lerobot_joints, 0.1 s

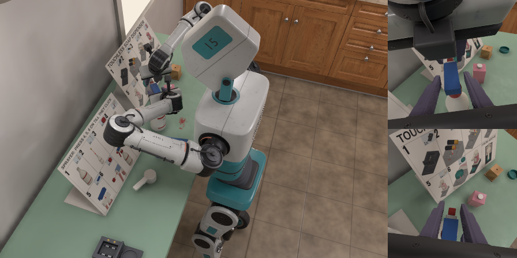R joints 120 25 -103 112 -88 99 127, 453 -157 246, 34 -36 -87, -72 -69 0, 36. L joints 112 17 -106 131 -143 58 94, 408 -114 234, 59 -60 -54, -71 -70 0, 52. Torso joints 402. Base. Camera -166 994 1457, 22 -61 -76, -93 -37 3
{"right_j1.pos": 120.4, "right_j2.pos": 25.4, "right_j3.pos": -103.1, "right_j4.pos": 112.0, "right_j5.pos": -87.7, "right_j6.pos": 99.3, "right_j7.pos": 127.2, "right_grip.pos": 28, "left_j1.pos": 112.1, "left_j2.pos": 17.2, "left_j3.pos": -105.7, "left_j4.pos": 131.5, "left_j5.pos": -142.5, "left_j6.pos": 57.7, "left_j7.pos": 94.4, "left_grip.pos": 41, "t1.pos": 402.3, "forward.pos": 0.0, "left.pos": 0.0, "turn_left.pos": 0.0}

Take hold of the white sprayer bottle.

{"right_j1.pos": 121.7, "right_j2.pos": 24.4, "right_j3.pos": -100.4, "right_j4.pos": 109.3, "right_j5.pos": -84.2, "right_j6.pos": 100.6, "right_j7.pos": 125.9, "right_grip.pos": 28, "left_j1.pos": 113.1, "left_j2.pos": 20.7, "left_j3.pos": -104.9, "left_j4.pos": 136.0, "left_j5.pos": -142.1, "left_j6.pos": 58.1, "left_j7.pos": 93.9, "left_grip.pos": 72, "t1.pos": 402.2, "forward.pos": 0.0, "left.pos": 0.0, "turn_left.pos": 0.0}
